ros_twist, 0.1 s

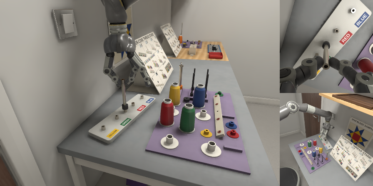R 797 -44 161, 0 0 -100, -92 -39 0, 8, tips 0 -17 176, 30 94 177, 0 14 178, -30 95 176. Base. Camera 511 503 404, 33 -83 -44, -94 -35 -4

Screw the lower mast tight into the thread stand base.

twist: {linear: {x: 0.004, y: -0.004, z: 0.000}, angular: {x: -0.01, y: 0.01, z: 0.25}}
gripper: {position: 0.000}
thumb: {thumb_x: 0.000, thumb_y: -0.051, thumb_z: 0.010}
index: {index_x: 0.000, index_y: 0.000, index_z: 0.000}
middle: {middle_x: 0.000, middle_y: 0.080, middle_z: 0.021}
ring: {ring_x: 0.000, ring_y: 0.000, ring_z: 0.000}
cmd_vel: {linear: {x: 0.000, y: 0.000}, angular: {z: 0.00}}
